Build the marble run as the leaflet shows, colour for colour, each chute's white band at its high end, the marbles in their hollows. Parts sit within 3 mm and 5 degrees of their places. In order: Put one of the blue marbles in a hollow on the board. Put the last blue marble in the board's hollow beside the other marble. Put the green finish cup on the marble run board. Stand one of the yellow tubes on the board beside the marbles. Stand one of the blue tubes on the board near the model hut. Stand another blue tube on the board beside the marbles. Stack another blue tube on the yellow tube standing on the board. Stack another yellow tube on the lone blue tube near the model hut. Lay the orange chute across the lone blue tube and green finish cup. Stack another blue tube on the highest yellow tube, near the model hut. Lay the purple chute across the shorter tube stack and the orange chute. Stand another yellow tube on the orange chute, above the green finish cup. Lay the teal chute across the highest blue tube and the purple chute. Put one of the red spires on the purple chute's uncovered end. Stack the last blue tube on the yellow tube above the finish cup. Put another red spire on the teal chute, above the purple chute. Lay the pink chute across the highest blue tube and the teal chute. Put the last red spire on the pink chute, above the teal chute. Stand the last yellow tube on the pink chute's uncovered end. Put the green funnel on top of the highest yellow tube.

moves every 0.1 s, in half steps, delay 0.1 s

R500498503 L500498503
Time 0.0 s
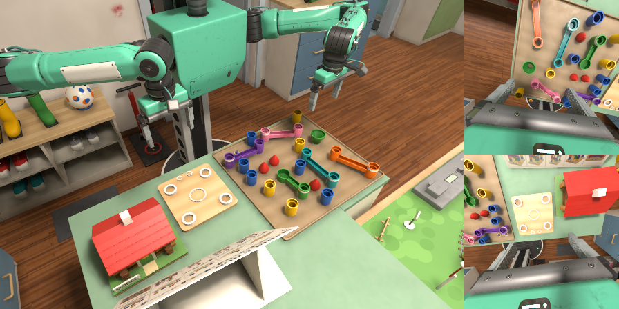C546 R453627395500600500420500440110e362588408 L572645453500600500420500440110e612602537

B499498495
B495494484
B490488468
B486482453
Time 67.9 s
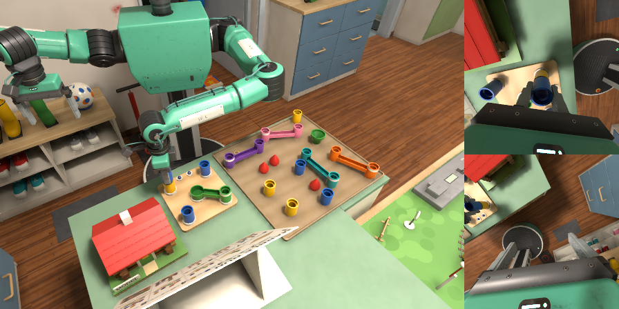C546 R367627414500600500402500478110e290587463 L439682403500600500484500599037e522617444

L501508502
hold
L502502503500498500500
hold
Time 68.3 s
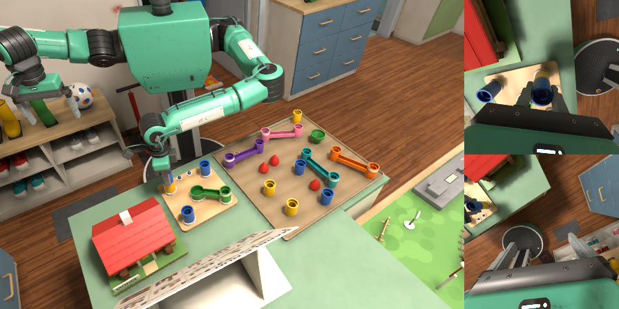C546 R367627414500600500402500478110e290587463 L439683403500600500483500599037e522618444

L501502502500500500500
hold
hold
L502502503500500500517
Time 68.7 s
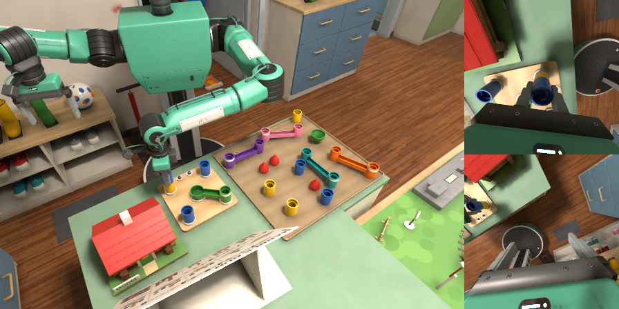C546 R367627414500600500402500478110e290587463 L439683403500600500483500599037e522618444

hold
hold
hold
L501496502
hold
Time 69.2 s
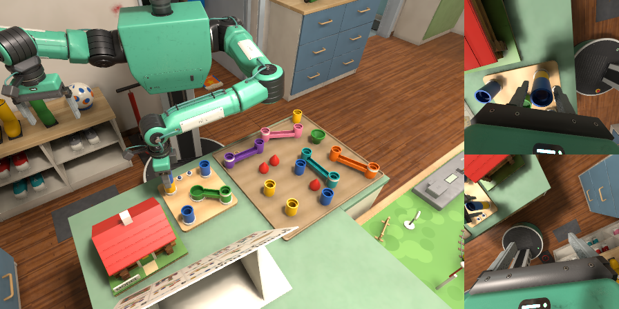C546 R367627414500600500402500478110e290587463 L439684403500600500483500599054e522618444

hold
hold
L501478502
L504456502
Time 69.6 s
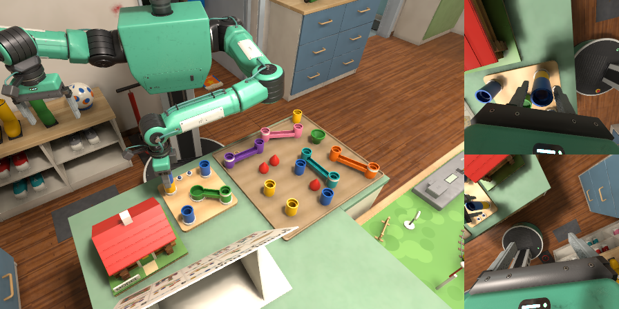C546 R367628414500600500402500478110e290587463 L439682403500600500483500599054e522618444

L513428500498496501500
L529414498500492500500e520454510
L557424489500486500500e538460517
L582448483500482500500e552472523
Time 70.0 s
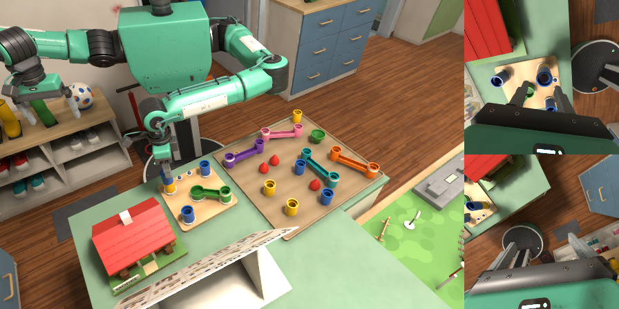C546 R367627414500600500402500478110e290587463 L445667402500600500478500597054e527609447

L600478480500478500500
L607498479500476500500
L607512479500476500500
L606516480500476500500
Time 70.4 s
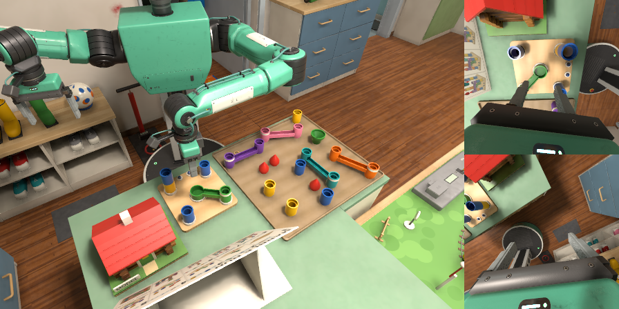C546 R367627414500600500402500478110e290587463 L467665397500600500462500592054e542609453

L606518480500476500500e554512532
L606520480500476500500e548508531
L604520479500476500500e542508529
L604520479500476500500
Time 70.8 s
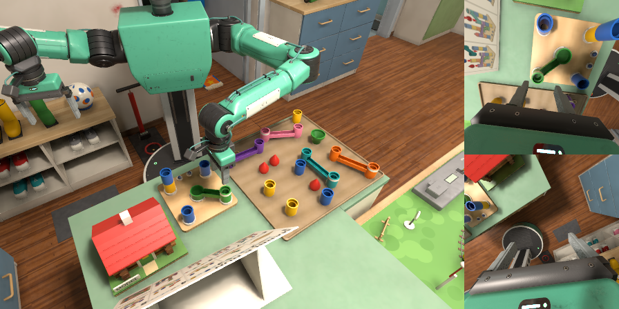C546 R367627414500600500402500478110e290588463 L489669392500600500446500584054e553611460

L607518479500476500500
L607518479499476498500
L607520479499476498500
L606520480500476500500e523508520
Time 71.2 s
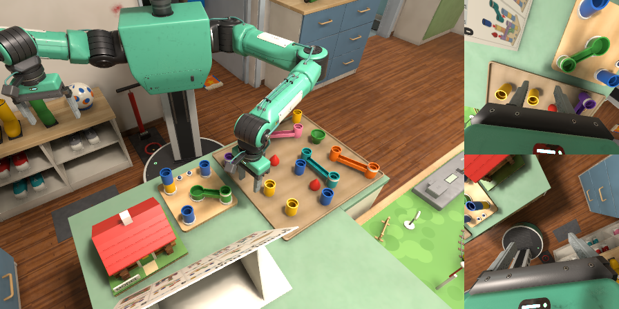C546 R367627414500600500402500478110e290588463 L511674386500600500432500573054e561615466

L604522482500476500500
L603520480499478498500
L591524481499486498500
L576524485500492500500
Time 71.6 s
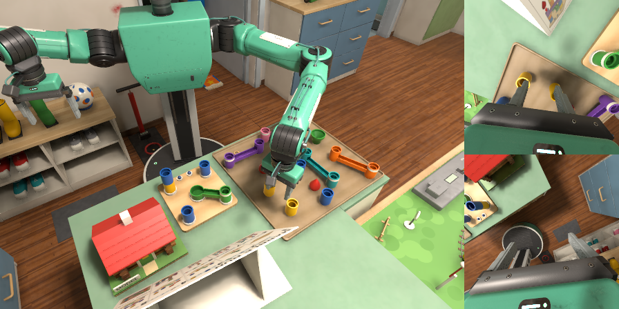C546 R367627414500600500402500478110e290587463 L533679382500600500422500562054e564617470

L551524491
L529518496
L512510499499500498500
hold
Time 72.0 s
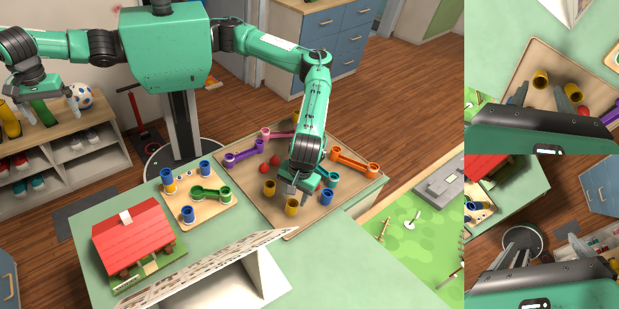C546 R367627414500600500402500478110e290587463 L540683380500600500421499561054e565620470

hold
hold
L500498503
hold
L497498502
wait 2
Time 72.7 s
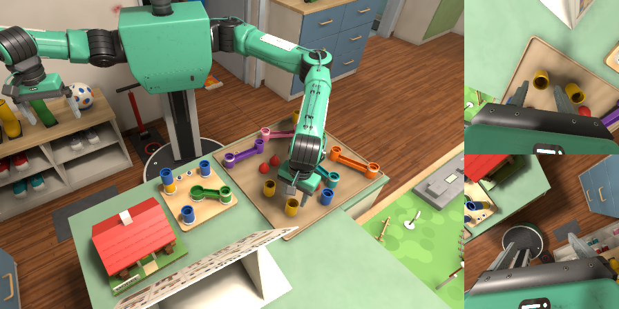C546 R367627414500600500402500478110e290587463 L540683380500600500421500561054e565620470

hold
L500518500500500500503
L500538500e491512492
L500556500
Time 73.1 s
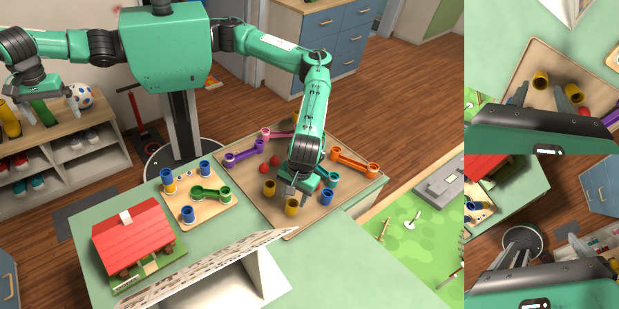C546 R367627414500600500402500478110e290587463 L539686380500600500421500561057e564621470

L503558500
L502546503
L500522503500500500469
L500508503
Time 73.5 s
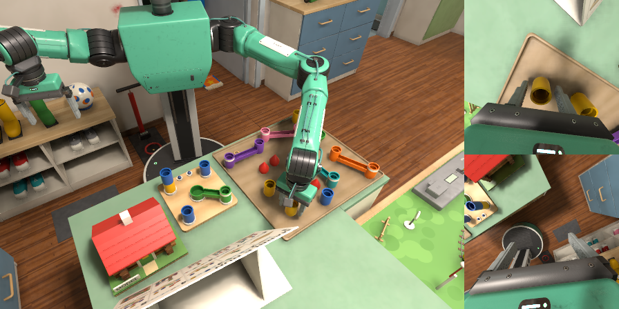C546 R367627414500600500402500478110e290587463 L540697380500600501421500561057e563625469

hold
L501500502
hold
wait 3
L501482502
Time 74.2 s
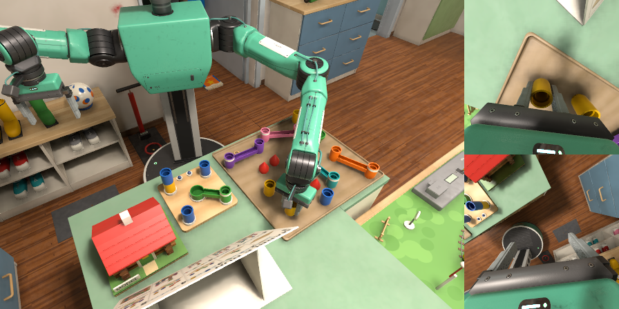C546 R367627414500600500402500478110e290587463 L540697380500600501421499561037e563626469

L496464501
L474446499
L449442499
L424446495500504500500e476472475
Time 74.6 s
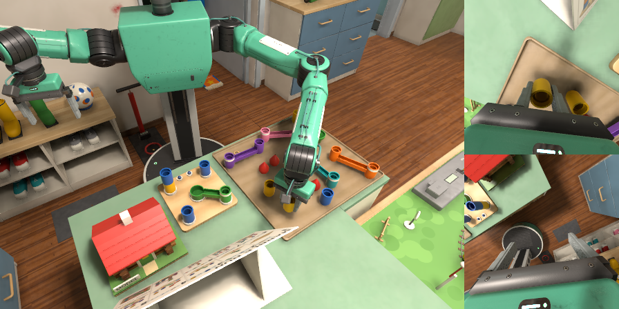C546 R367627414500600500402500478110e290587463 L535688379500600500421500561037e563622468

L408458494500506500500e465478467
L401468492500506500500e459484466
L398474491e454492462
L397476493498504501500e451492462
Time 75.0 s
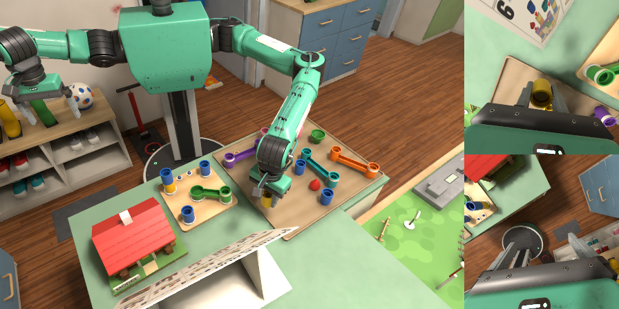C546 R367627414500600500402500478110e290587463 L514681377500600501423500564037e555618461

L398476494498506501500e448494461
L398476494500506500500e442492463
L397476493500506500500e437490460
L397478493e434494462
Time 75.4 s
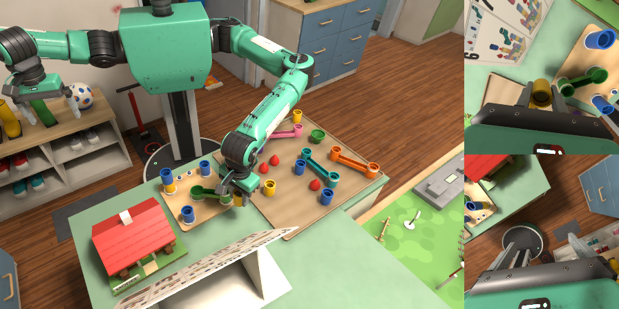C546 R367628414500600500402500478110e290588463 L492677376501600501426500567037e544616454

L398476491498504501500e429488463
L399484496498506501500
L400480493498506501500
L408484494
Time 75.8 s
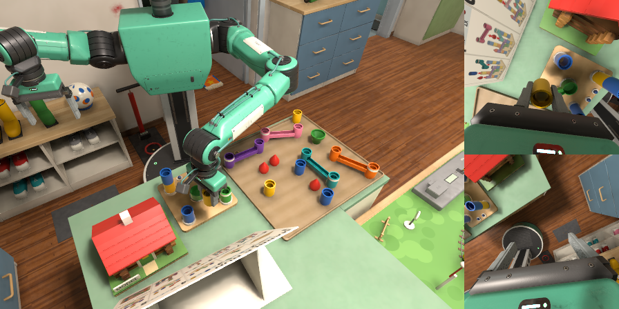C546 R367627414500600500402500478110e290588463 L470672374500600500428500570037e529614447

L424494495500502500500
L449502499
L473508500
L491506502
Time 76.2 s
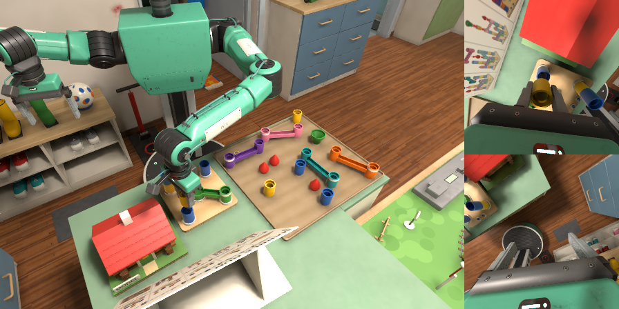C546 R367628414500600500402500478110e290588463 L458672373500600500429500570037e520614444

hold
hold
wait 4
L504498502
hold
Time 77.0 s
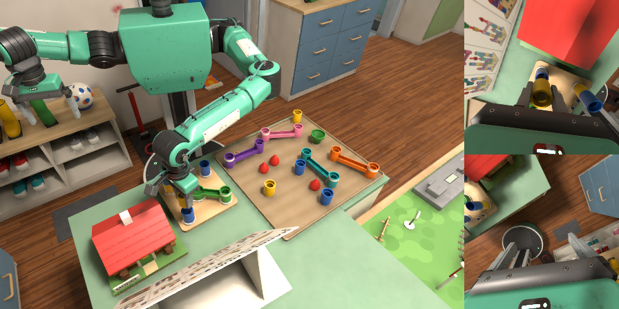C546 R367627414500600500402500478110e290588463 L458673373500600500429500570037e519615444

hold
hold
L500508503
L498520504
L498528504
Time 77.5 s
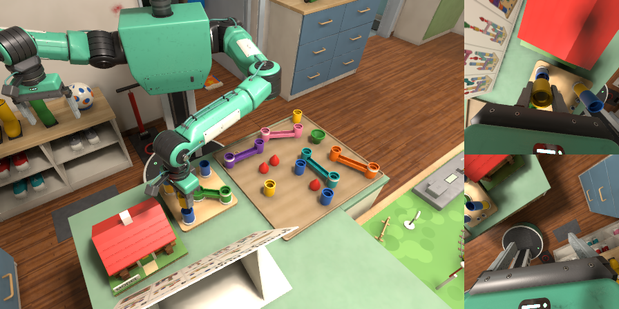C546 R367627414500600500402500478110e290588463 L458675373500600500429500570037e519616444

L500526503
L501518504
L502508503
hold
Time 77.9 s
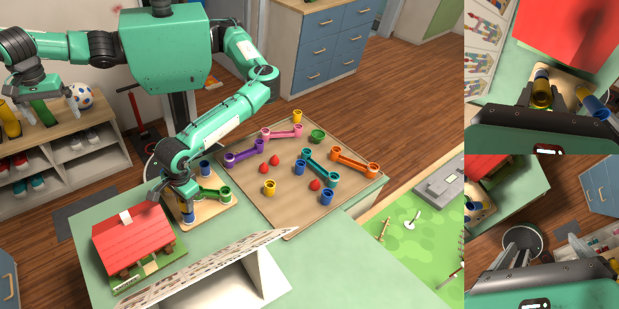C546 R367628414500600500402500478110e290588463 L457680373500600500429500570037e519619443

L501498502
hold
hold
L501502502
L500508503
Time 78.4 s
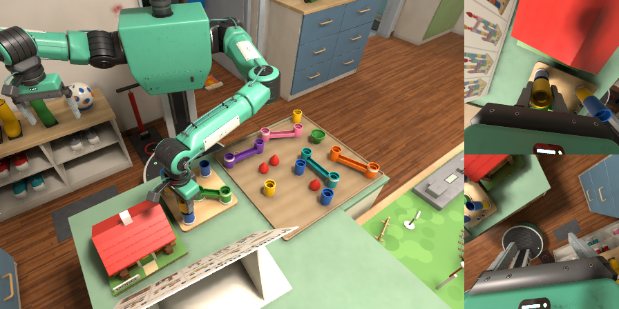C546 R367627414500600500402500478110e290588463 L457680373500600500429500570037e519619443

L500514503
L502516503
L502514503
L502510503
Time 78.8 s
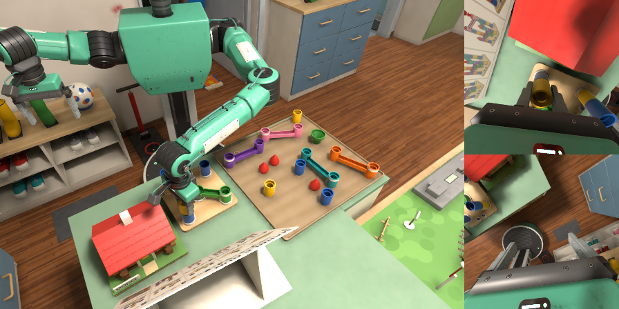C546 R367627414500600500402500478110e290588463 L457683373500600500429500570037e519621443

hold
hold
hold
L501504502500500500517
hold
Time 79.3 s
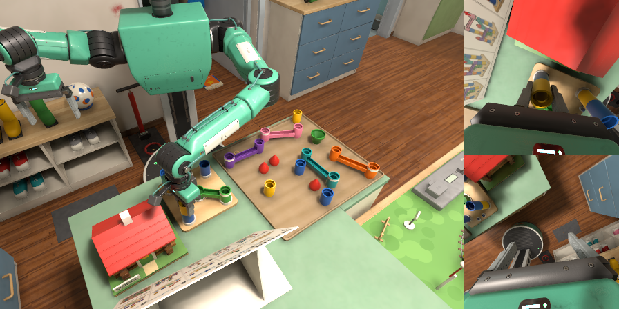C546 R367627414500600500402500478110e290588463 L457684373500600500429500570037e519621443

hold
hold
hold
L502496503
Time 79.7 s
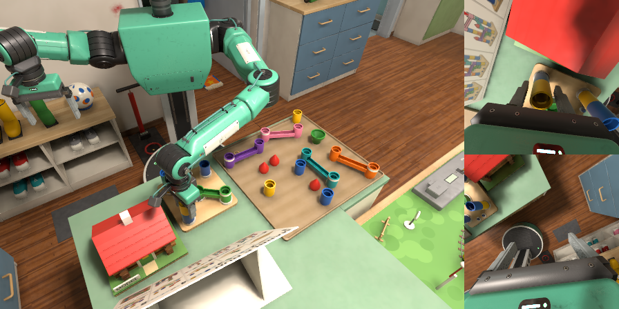C546 R367628414500600500402500478110e290588463 L457684373500600500429500570054e519622443

hold
hold
hold
L500478503
L502454503
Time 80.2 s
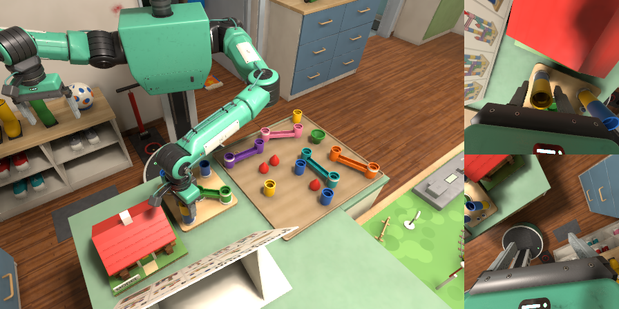C546 R367628414500600500402500478110e290588463 L457683373500600500429500570054e519621443

L515424506500504500500e512460506
L531404514500508500500e526446511
L562408526500516500500e553450520
L591432537500524500500e580468533
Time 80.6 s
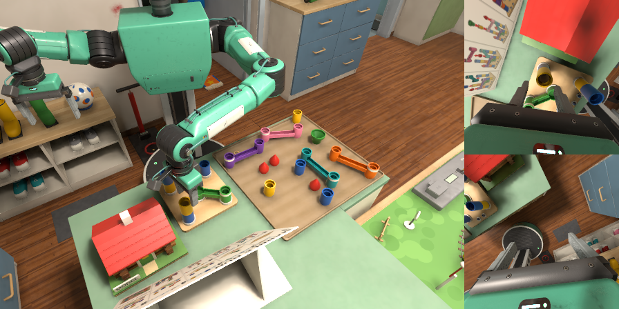C546 R367628414500600500402500478110e290588463 L464666376500600500433500575054e526611446

L610456542501532502500e594484542
L618478546501536502500e596494548
L619492548500536500500
L619496548500536500500
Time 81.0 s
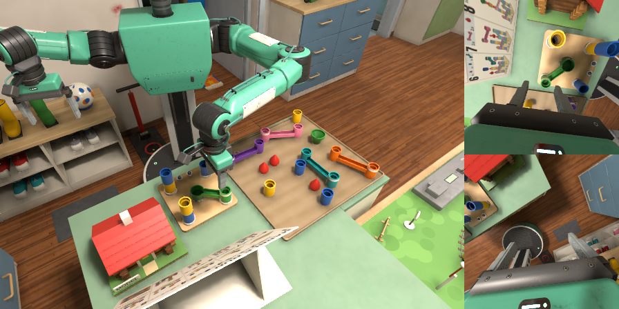C546 R367627414500600500402500478110e290588463 L488660385500600499454501589054e548608457

L619500548502538499500
L619502548502538499496e577506565
L617506549502536499500e573504570
L616510548501536502500
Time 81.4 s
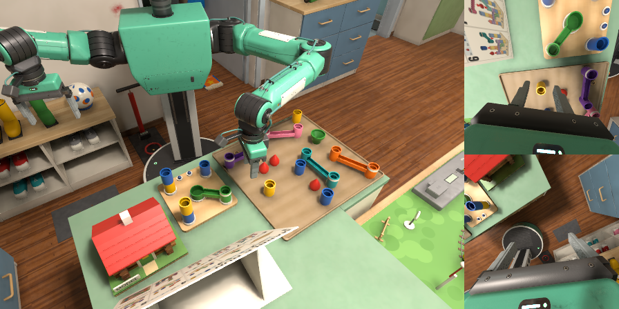C546 R367628414500600500402500478110e290588463 L513660394500600499480501598050e565610472

L618516546501536502500
L618518546500536500496
L616520548502538499500e549510571
L615524546502538499500
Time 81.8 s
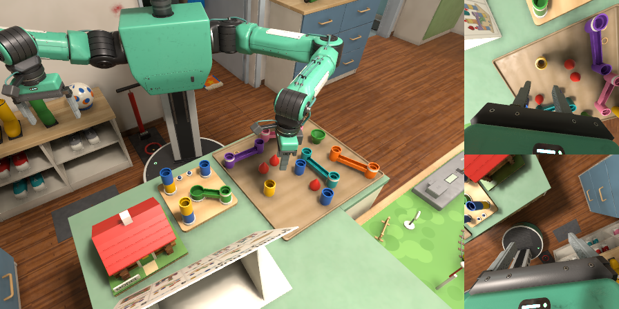C546 R367627414500600500402500478110e290588463 L538664404500600500507500600046e578614488

L615526546500536500500
L613528547500536500500
L615526546499536498500
L614526544499538498500e524508562
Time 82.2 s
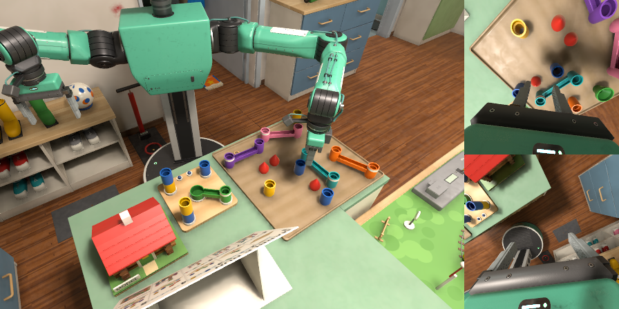C546 R367627414500600500402500478110e290588463 L562670413500600500533500594046e586617504

L613526547500538500500e521508557
L613526547500536500500e517508555
L615528546500532500500
L611528544500526500500
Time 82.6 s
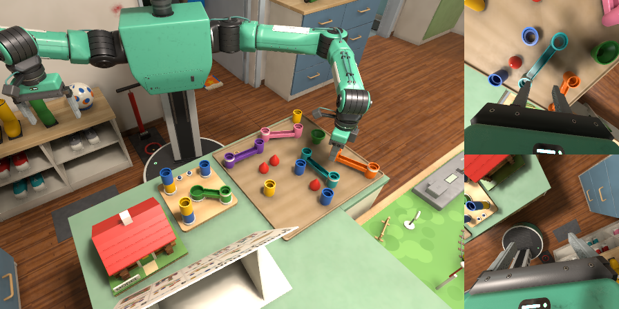C546 R367627414500600500402500478110e290588463 L587677422499600500557500582046e590619516

L595530539499516498500
L574528532499508498500
L547524519
L524518509
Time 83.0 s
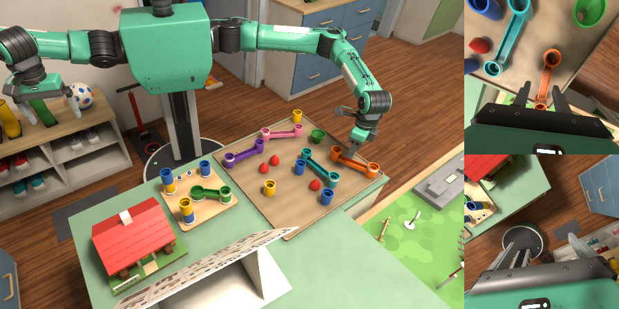C546 R367627414500600500402500478110e290588463 L603683429499600500563501578046e591622521

L508508504
hold
L498498504
hold
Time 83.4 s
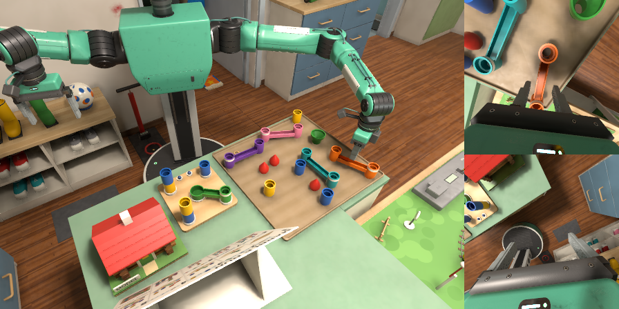C546 R367627414500600500402500478110e290588463 L604684429500600500563500578046e591622522

L498502501
L500516500500502500500
L502536499
L502554499e498508487
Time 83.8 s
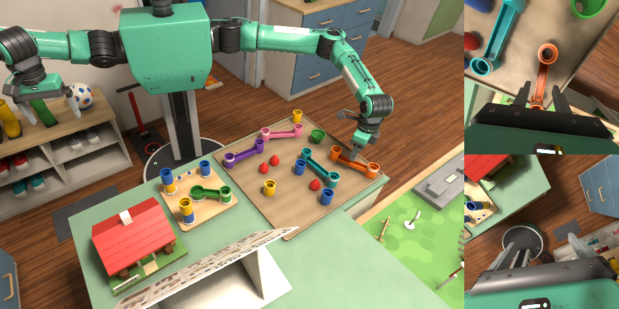C546 R367627414500600500402500478110e290588463 L605688429500600500564500577046e591623521

L500560500
L500542500
L500522503500500500467
L500506503
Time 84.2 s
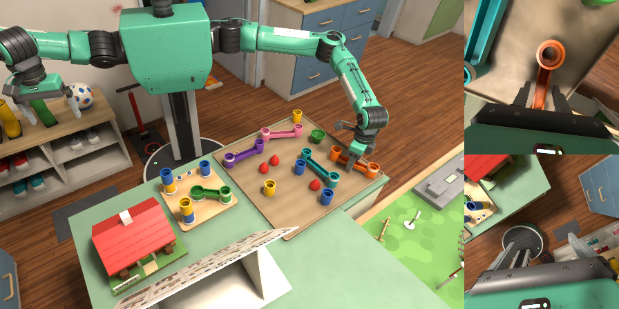C546 R367627414500600500402500478110e290588463 L605698429499600500564500577035e591625520

L498502501
L498500501
hold
hold
L498480501
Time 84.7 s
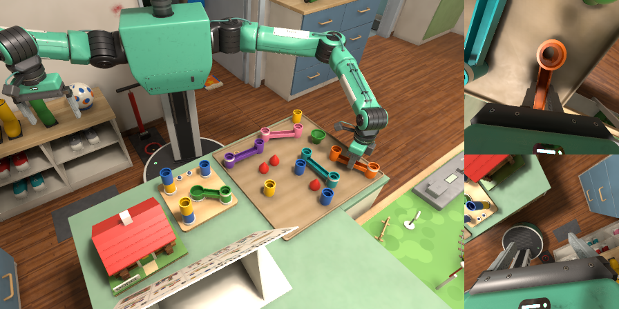C546 R367627414500600500402500478110e290588463 L605698429499600500564500577023e591625519

L496454501499498498500
L480420497499488498500
L458400494500472500500
L434412489500456500500
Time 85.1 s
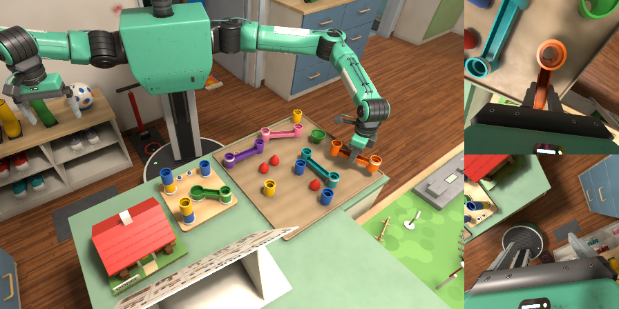C546 R367627414500600500402500478110e290588463 L601684428500600499556500583023e591622521

L418438487500442500500e496480488
L408464484501436502500e495482476
L405478484501434502500
L405490484500436500500
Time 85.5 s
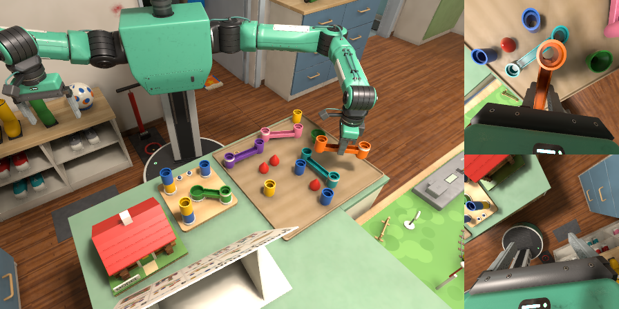C546 R367627414500600500402500478110e290588463 L583675425500600500514500599023e591618518

L406494485500434500500
L406494485501434502500
L406494485501434502500
L405494484500436500500
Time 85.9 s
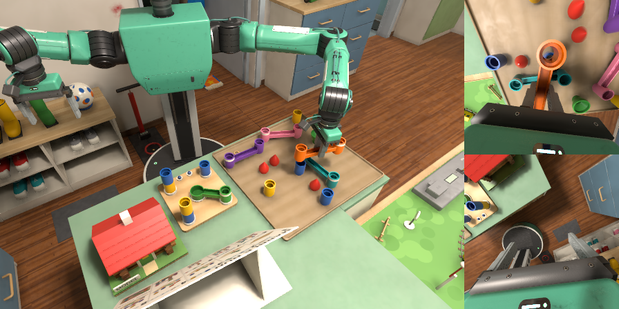C546 R367627414500600500402500478110e290588463 L563674421500600500467500594023e589619511

L405494484500434500500e484494452
L406494485500434500500e480488447
L406494485500434500500
L406496485500434500500
